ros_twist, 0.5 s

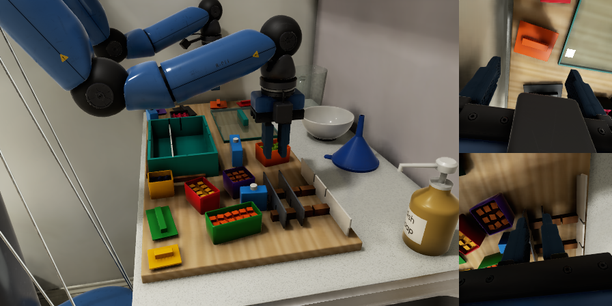R 578 -183 110, 0 1 -100, 100 0 0, 21. L 529 357 107, 0 0 -100, 0 -100 0, 94. Base. Camera 369 -827 445, 16 88 -45, 98 -18 -2

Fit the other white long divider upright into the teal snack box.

right_twist: {linear: {x: 0.139, y: -0.131, z: -0.022}, angular: {x: 0.00, y: 0.00, z: 0.00}}
right_gripper: {position: 0.021}
left_twist: {linear: {x: 0.000, y: 0.000, z: 0.000}, angular: {x: 0.00, y: 0.00, z: 0.00}}
left_gripper: {position: 0.094}
cmd_vel: {linear: {x: 0.000, y: 0.000}, angular: {z: 0.000}}
